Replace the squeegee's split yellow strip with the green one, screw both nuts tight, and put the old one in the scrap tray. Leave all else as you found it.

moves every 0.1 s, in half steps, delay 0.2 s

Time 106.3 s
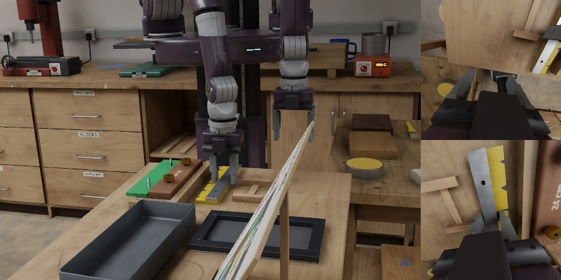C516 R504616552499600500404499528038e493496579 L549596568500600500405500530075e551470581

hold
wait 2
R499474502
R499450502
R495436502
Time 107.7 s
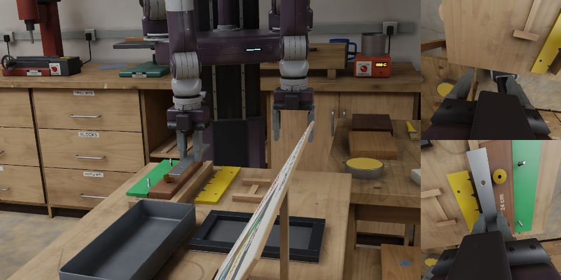C516 R480601554500600500404500528027e478480580 L549596568500600500405500530075e551470581

R439512510
R467510505
hold
R499498502
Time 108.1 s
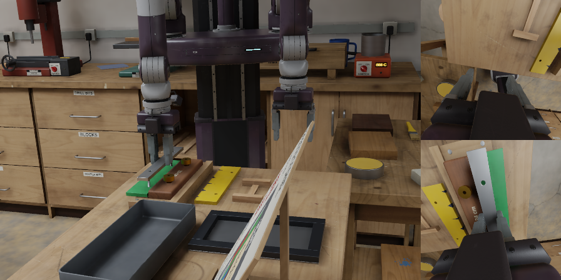C516 R464604555500600500404500529027e465480579 L549596568500600500405500530075e551470581

hold
hold
hold
hold
R499500502
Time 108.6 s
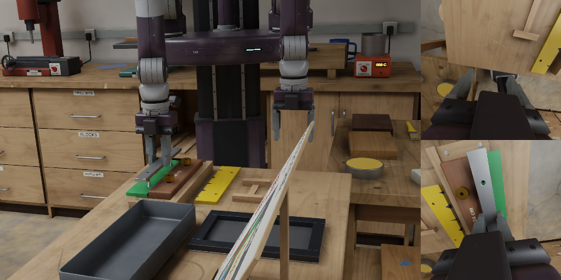C516 R463604555500600500404500529027e464481578 L549596568500600500405500530075e551470581

R500502500500498500500
R501504498
R500506500
R499508502
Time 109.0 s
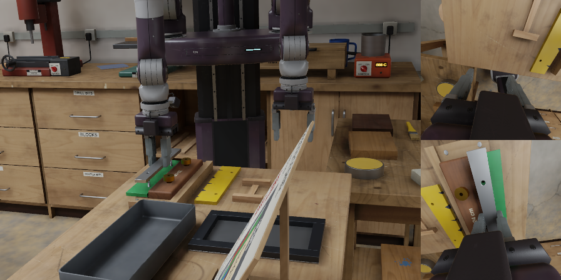C516 R463605555500600500404500528027e464481578 L549596568500600500405500530075e551470581

R501508503
R501508503
R501508503
R499506502
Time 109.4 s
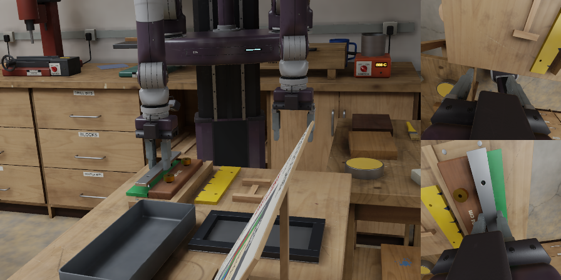C516 R463607555500600500404500528027e464483578 L549596568500600500405500530075e551470581

R500506500
R500506500
R501502503
hold
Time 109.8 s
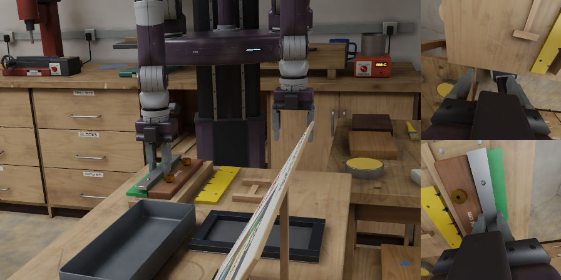C516 R463609555500600500404500528027e464485577 L549596568500600500405500530075e551470581

hold
hold
R499498502500500500510
R500498500500500500504
hold
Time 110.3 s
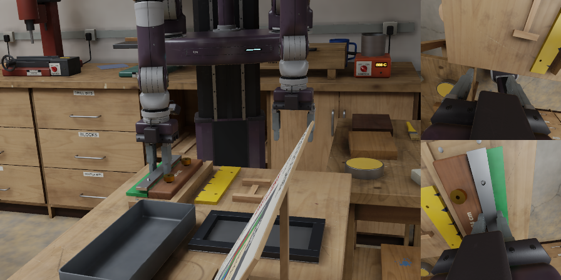C516 R463609555500600500404500528027e464486577 L549596568500600500405500530075e551470581

R501498503
hold
hold
hold
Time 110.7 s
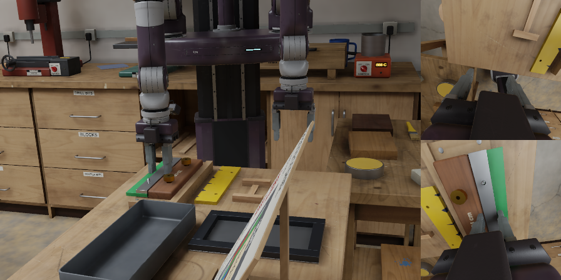C516 R463609555500600500404500528031e464486577 L549596568500600500405500530075e551470581

R499476502
R500456500500496500500
R504456495500476500500
R506472492500450500503
R506486487500424500500
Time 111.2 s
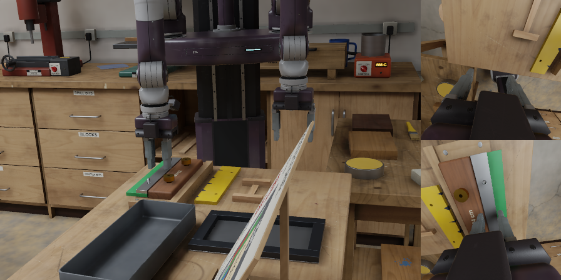C516 R463605554500600500404500527031e464482578 L549596568500600500405500530075e551470581

R507492484500406500505
R508494482501398498500
R509496480500396500500
R508496482500394500500
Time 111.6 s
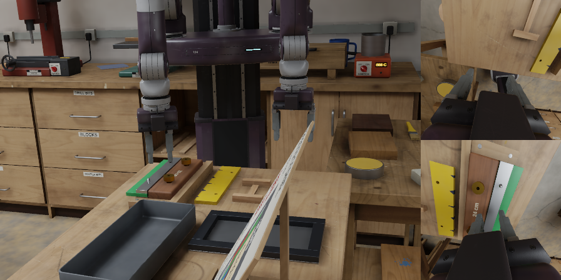C516 R465601552500600500403500477036e465479579 L549596568500600500405500530075e551470581

R509494480500392500505
R508494482500394500500
R508496482498396499500
R507496479498394499500
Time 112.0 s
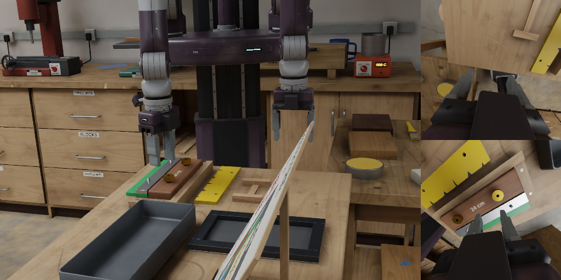C516 R466600547500600500446500416041e466480578 L549596568500600500405500530075e551470581

R509496480500396500504
R509496480500396500500
R508496482500396500500
R508494482498398499500
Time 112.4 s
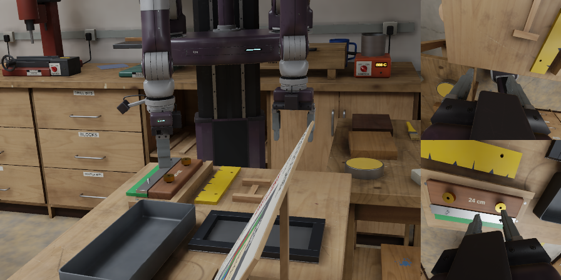C516 R468599543500600500519500402045e467481576 L549596568500600500405500530075e551470581

R507496484500402500500
R506496487500424500500
R504496491501448498503
R502498496498472499500
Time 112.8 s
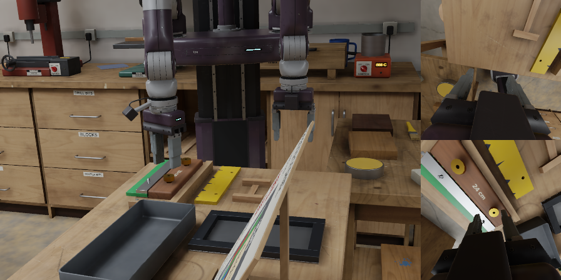C516 R470599538500600500580500441045e468483575 L549596568500600500405500530075e551470581

R500498500498490499500
hold
hold
hold
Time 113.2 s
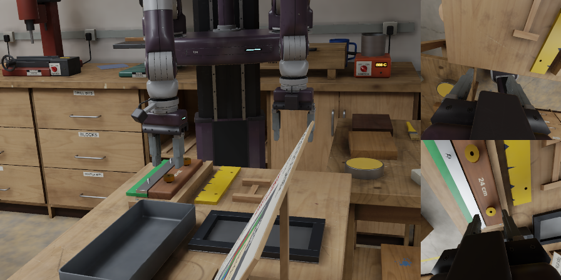C516 R470599537500600500593500462048e468483575 L549596568500600500405500530075e551470581

hold
hold
R501516503500500500487
R500534504
R500538504
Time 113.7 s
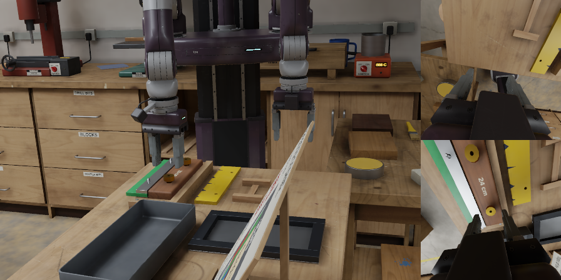C516 R470599537500600500593500462048e468483575 L549596568500600500405500530075e551470581

R499532502
R499522502
R501514503
R501508503
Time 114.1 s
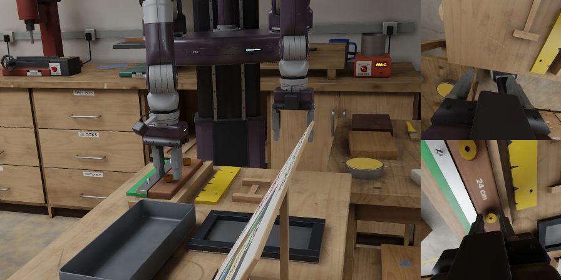C516 R470607537500600500593500462035e468489573 L549596568500600500405500530075e551470581

hold
hold
R499498502500500500481
hold
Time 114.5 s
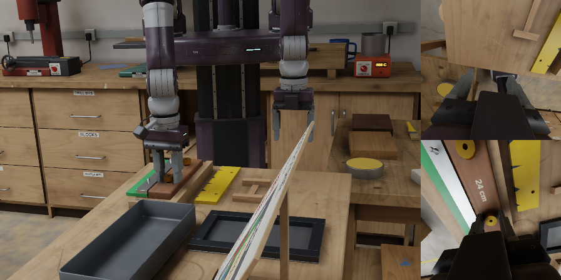C516 R470608537500600500593500462035e468491573 L549596568500600500405500530075e551470581

hold
hold
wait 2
R499474502
R492452503
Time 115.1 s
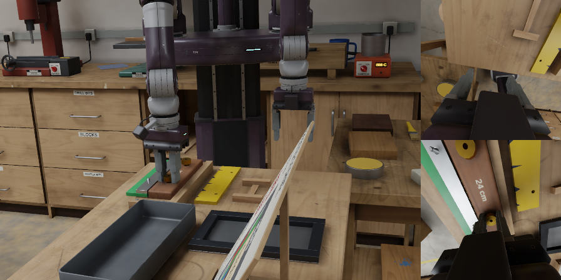C516 R470608537500600500593500462025e468491573 L549596568500600500405500530075e551470581

R471446500
R452454500
R443468501
R449482501
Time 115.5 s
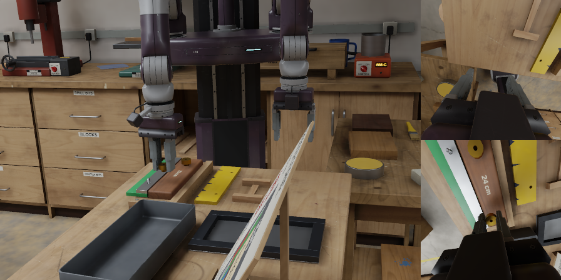C516 R467600537500600500593500462025e466485575 L549596568500600500405500530075e551470581

R471494500
R491498500
hold
hold
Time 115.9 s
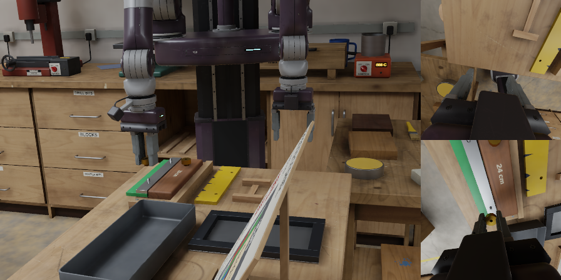C516 R458597537500600500593500462025e460482576 L549596568500600500405500530075e551470581

hold
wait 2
R501500503500498500500
R501504503500492500500
R501506503500488500500
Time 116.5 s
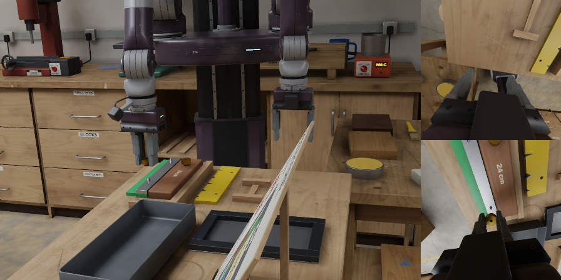C516 R458597537500600500593500462025e460482576 L549596568500600500405500530075e551470581

R501508503500490500500
R501510503500492500500
R501510503
R499508502
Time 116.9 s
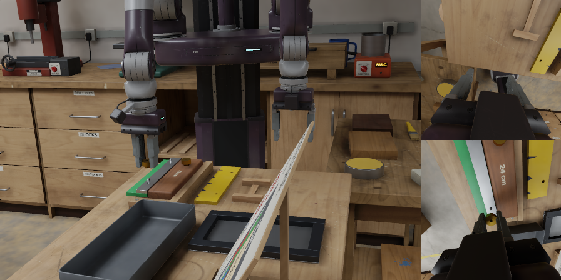C516 R458599537500600500595500468025e460483575 L549596568500600500405500530075e551470581

R499508502
R501508503
R501508503
R501508503
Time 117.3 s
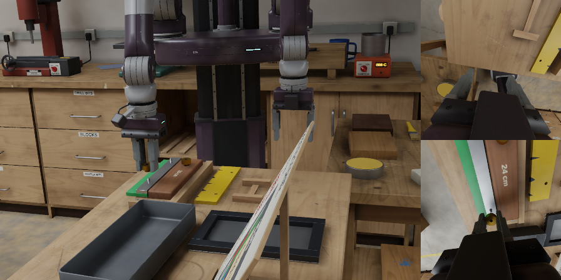C516 R458601537500600500595500470025e460485574 L549596568500600500405500530075e551470581

R499508502
R499508502
R501510503
R501510503
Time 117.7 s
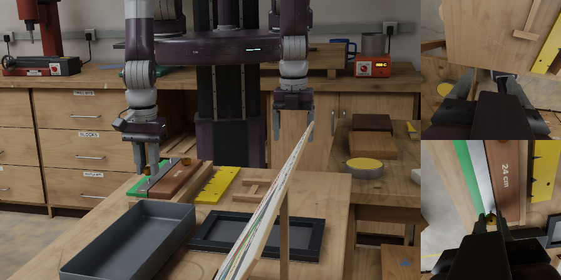C516 R458603537500600500595500470025e460487574 L549596568500600500405500530075e551470581

R501508503
R499508502
R499508502
R501506503
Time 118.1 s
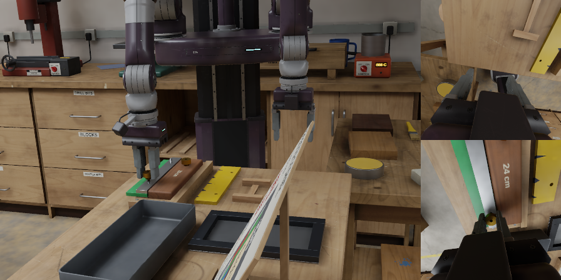C516 R458606537500600500595500470025e460489573 L549596568500600500405500530075e551470581

R502502501
hold
hold
R499498502498516499500
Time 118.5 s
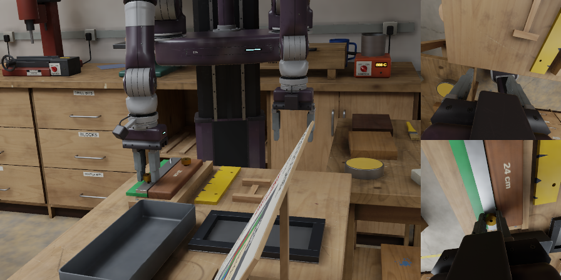C516 R458607537500600500595500470025e460490573 L549596568500600500405500530075e551470581

R499500502498538499500
R499500502499570502500
R501500503499594502500
R501500503500608500500
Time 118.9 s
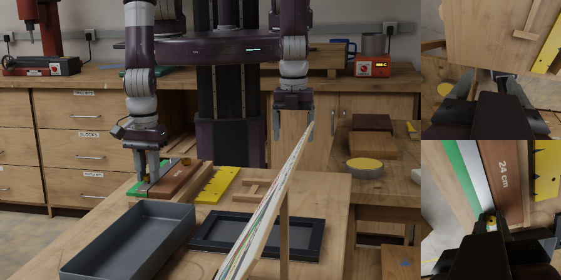C516 R458607537500600500591500458025e460490573 L549596568500600500405500530075e551470581

R501500503500610500500
R499500502500610500500
R499500502502612501500
R499500502502612501500
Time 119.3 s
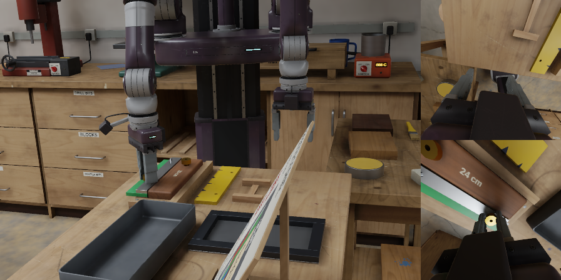C516 R458607537500600500540500408025e460490573 L549596568500600500405500530075e551470581

R501500503500612500500
R501500503500612500500
R501500503502610501500
R501500503502608501500
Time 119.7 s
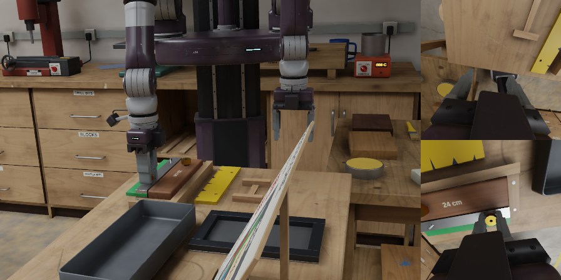C516 R458607537500600499461500408025e460490573 L549596568500600500405500530075e551470581

R500498504500610500500
R500498504500612500500
R501498503500612500500
R501498503500610500500
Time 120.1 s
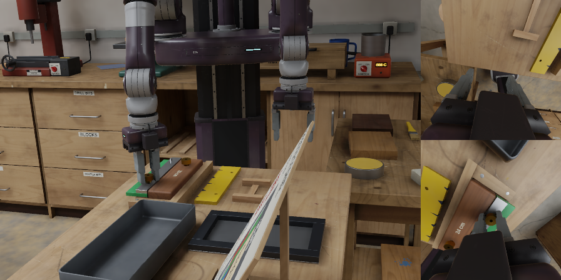C516 R458608537500600500407500464025e460490573 L549596568500600500405500530075e551470581

R501498503500612500500
R501498503502612501500
R501498503502610501500
R501498503500610500500
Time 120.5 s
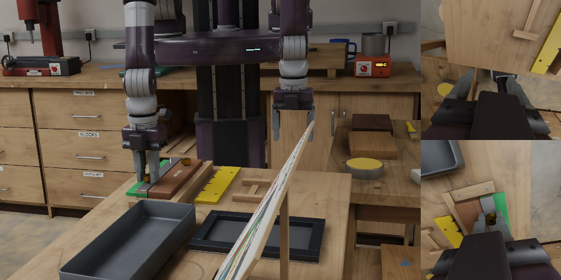C516 R458608537500600499410500543025e460490573 L549596568500600500405500530075e551470581

R501498503499610502500
R503498503499612502500
R503498503500612500500
R501498503500612500500
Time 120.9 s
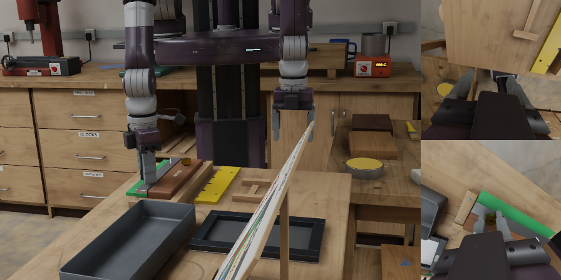C516 R458608537500600500468500595025e460491573 L549596568500600500405500530075e551470581

R501498503500610500500
R501498503500610500500
R501498503500610500500
R501498503500610500500
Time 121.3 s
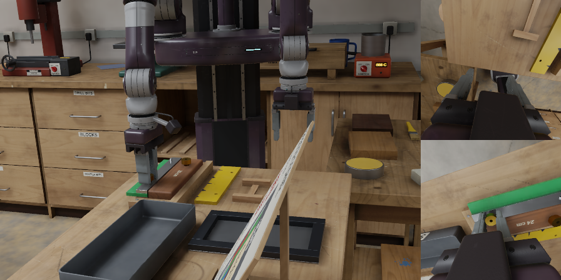C516 R458608537500600500547500588025e460490573 L549596568500600500405500530075e551470581

R501498503502604501510
R501498503502566501500
hold
R501498503500504500500
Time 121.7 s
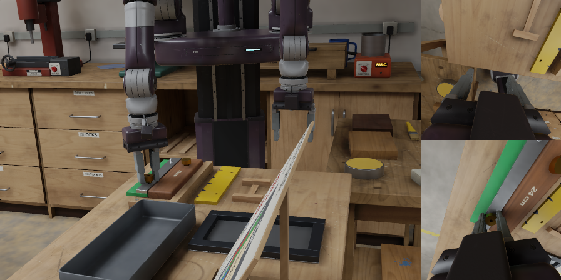C516 R458608537500600500596500530025e460491573 L549596568500600500405500530075e551470581

hold
hold
hold
R500498500
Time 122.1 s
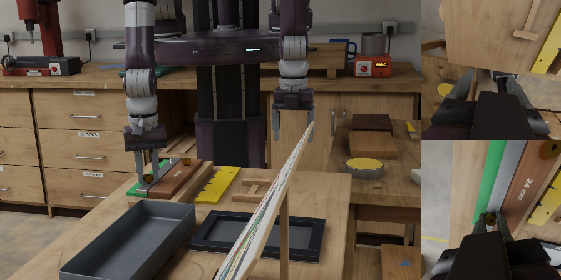C516 R458608537500600500598500518033e460491573 L549596568500600500405500530075e551470581

hold
hold
hold
R501498503500454500500
R501498503498408499500
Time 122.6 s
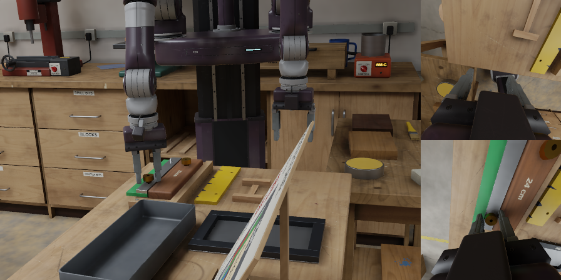C516 R458608537500600500598500519035e460491573 L549596568500600500405500530075e551470581

R501498503498388499500
R499498502500386500500
R499498502500384500500
R501498503500384500500
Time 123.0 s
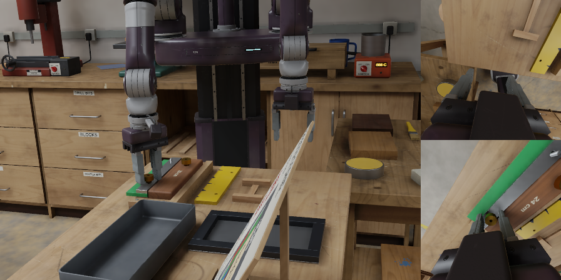C516 R458608537500600500576500565035e460491573 L549596568500600500405500530075e551470581

R501498503501384498500
R501498503501386498500
R499498502500386500500
R499498502500386500500
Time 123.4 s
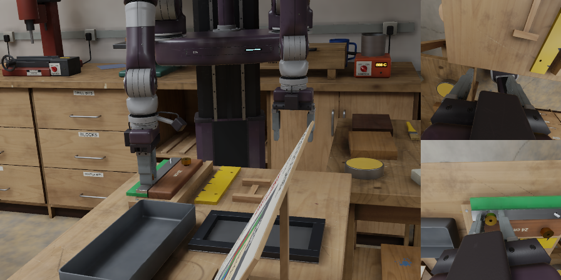C516 R458608537500600500502500600035e460491573 L549596568500600500405500530075e551470581

R501498503500386500500
R502498501501386498500
R502498501501386498500
R499498502500386500500
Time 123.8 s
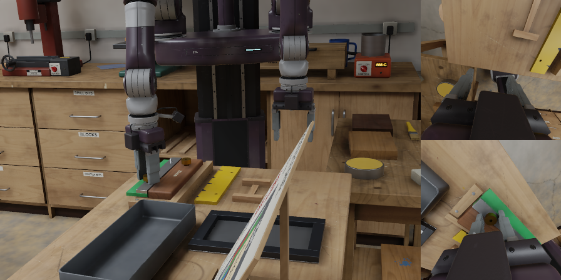C516 R458608537500600500428500569035e460491573 L549596568500600500405500530075e551470581

R499498502500386500500
R501498503500384500500
R501498503500386500500
R499498502500386500500
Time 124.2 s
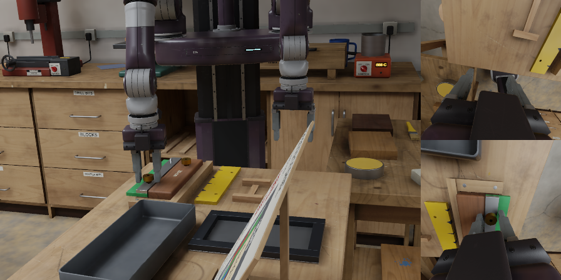C516 R458608537500600500400500493035e460491573 L549596568500600500405500530075e551470581

R499498502501386498500
R501498503501386498500
R501498503498386499500
R501498503498386499500
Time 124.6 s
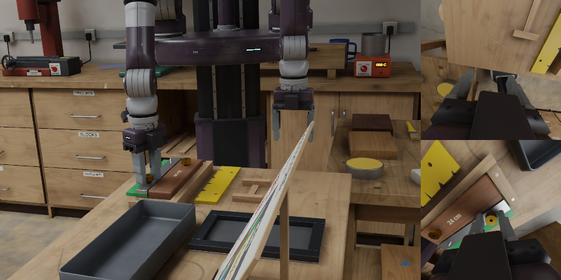C516 R458608537500600500439500421035e460491573 L549596568500600500405500530075e551470581

R499498502500386500500
R500498500500384500500
R502498501500384500500
R501498503498394499481
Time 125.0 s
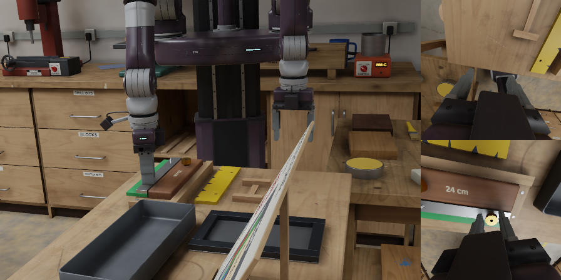C516 R458608537500600500516500401035e460491573 L549596568500600500405500530075e551470581

R501498503500432500500
R501500503500474500500
hold
hold
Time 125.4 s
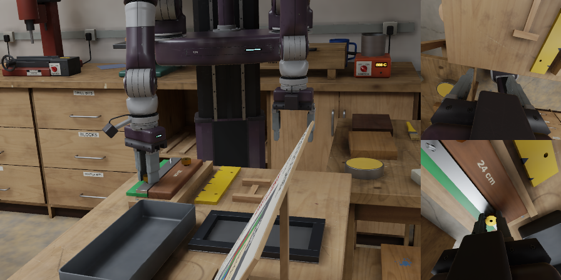C516 R458608537500600500576500435025e460491573 L549596568500600500405500530075e551470581

R501500503500546500500
R501500503500592500500
R501500503500614500500
R500500504500616500500
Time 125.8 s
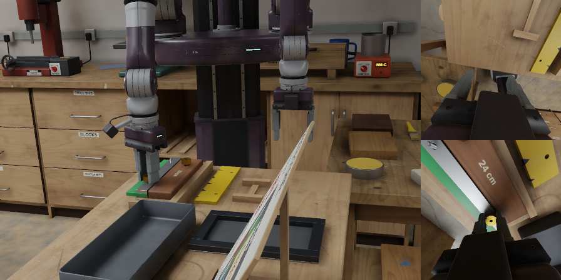C516 R458608537500600500570500429025e460491573 L549596568500600500405500530075e551470581

R500500504500616500500
R500500504499614502500
R500500504499614502500
R500500504500614500500
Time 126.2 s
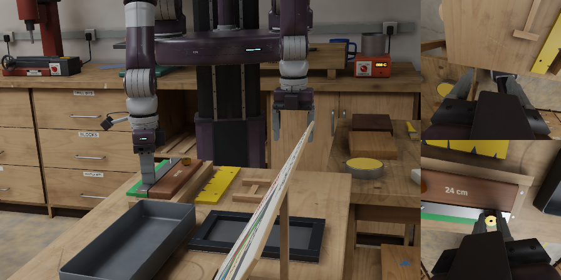C516 R458608537500600500494500400025e460491573 L549596568500600500405500530075e551470581

R500500504500614500500
R500500504500616500500
R500500504500614500500
R502500505500614500500
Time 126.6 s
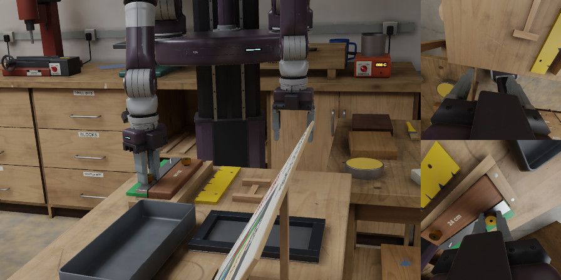C516 R458608537500600500423500437025e460491573 L549596568500600500405500530075e551470581

R502500505500614500500
R502500505502614501500
R502498505502614501500
R502498505500614500500
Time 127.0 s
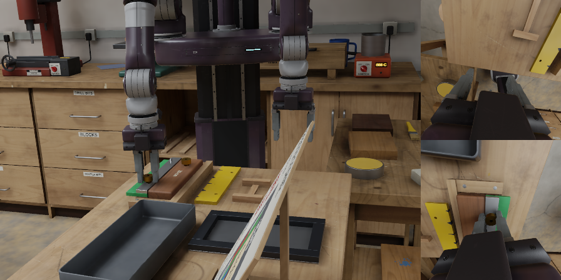C516 R458608537500600500401500515025e460491573 L549596568500600500405500530075e551470581

R502498505500614500500
R502498505502616501500
R502498505502614501500
R502498505502614501500
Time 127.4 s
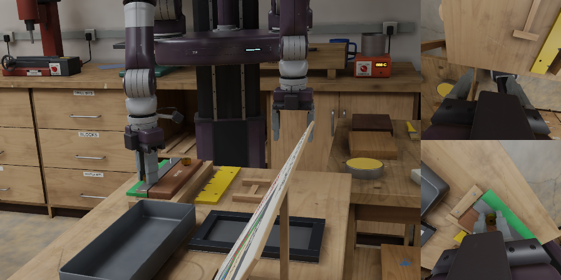C516 R458608537500600500444500583025e460491573 L549596568500600500405500530075e551470581

R503498503502614501500
R503498503502614501500
R503498503502616501500
R503498503502614501500
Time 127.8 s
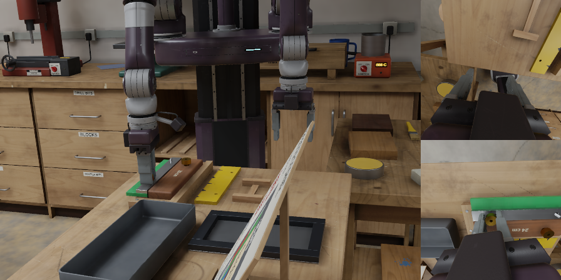C516 R458608537500600500523500597025e460491573 L549596568500600500405500530075e551470581

R503498503500614500500
R503498503500608500510
R503498503500568500500
hold
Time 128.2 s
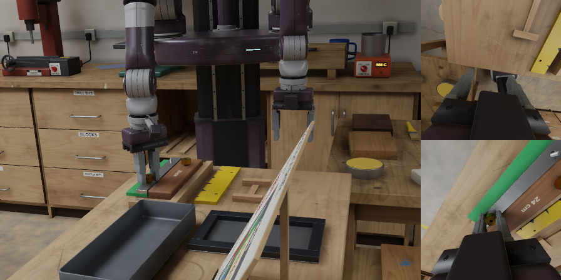C516 R458608537500600500588500548025e460491573 L549596568500600500405500530075e551470581

hold
R499498502500500500500
hold
hold
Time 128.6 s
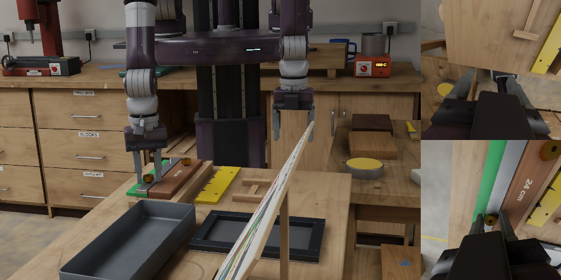C516 R458608537500600500598500520035e460491573 L549596568500600500405500530075e551470581

hold
R501498503500454500500
R501498503500408500500
R500498500500386500500
R500498500500386500500
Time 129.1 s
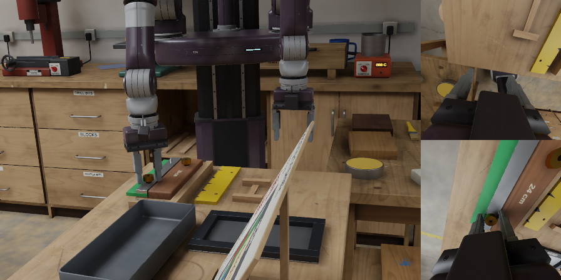C516 R458608537500600500592500540035e460491573 L549596568500600500405500530075e551470581

R501498503500386500500
R501498503500386500500
R501498503501384498500
R499498502501384498500
